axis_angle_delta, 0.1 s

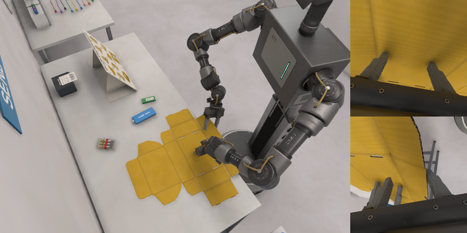R 383 13 38, 28 48 -83, -91 -15 -39, 66. L 468 130 18, 7 -37 -93, 98 18 0, 79. Base. Camera 765 678 1289, -14 -53 -84, -97 25 0

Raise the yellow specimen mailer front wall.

right position: 2.6 0.6 2.2; rotation: -0.27 0.96 -0.07 7.0; gripper: 6.5
left position: -0.1 0.0 -0.9; rotation: 0.08 0.68 -0.73 0.5; gripper: 8.0
base: 0.0 0.0 0.0
